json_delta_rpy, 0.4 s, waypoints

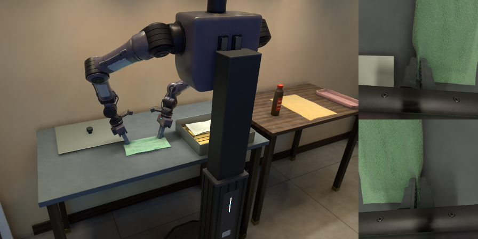R 404 93 839, -8 35 -93, 99 -6 -11, 5. L 417 279 839, -13 -34 -93, -99 6 11, 5. Base. Camera -864 598 1630, 80 -40 -45, -43 -90 2

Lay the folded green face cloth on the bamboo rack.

{"right": {"position": {"x": 0.4, "y": -2.0, "z": 3.1}, "rotation": {"roll": 0.0, "pitch": -0.5, "yaw": 0.0}, "grip": 0.00}, "left": {"position": {"x": 0.0, "y": 0.9, "z": 2.8}, "rotation": {"roll": 0.1, "pitch": -0.4, "yaw": 0.1}, "grip": 0.00}, "base": {"forward": 0.1, "left": 0.0, "turn_left": 0.0}}
